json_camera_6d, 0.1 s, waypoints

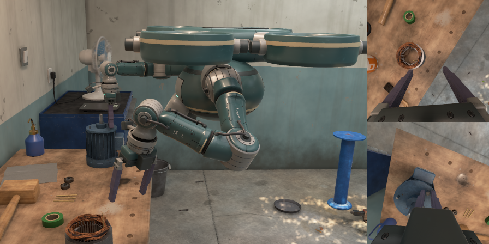R -299 9 1586, -2 96 26, 31 26 -92, 15. L -140 180 975, -27 87 42, 76 -8 64, 80. Camera 612, 2 -96 -26
{"right": {"position": [-0.299, 0.009, 1.586], "rotation": [0.951, -0.065, 0.301, 0.308, 0.257, -0.916], "gripper": 0.015}, "left": {"position": [-0.140, 0.180, 0.975], "rotation": [-0.592, -0.488, 0.641, 0.761, -0.077, 0.644], "gripper": 0.080}}

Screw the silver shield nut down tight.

{"right": {"position": [-0.299, 0.009, 1.585], "rotation": [0.964, -0.053, 0.261, 0.266, 0.260, -0.928], "gripper": 0.000}, "left": {"position": [-0.140, 0.179, 0.975], "rotation": [-0.592, -0.488, 0.641, 0.761, -0.077, 0.644], "gripper": 0.080}}
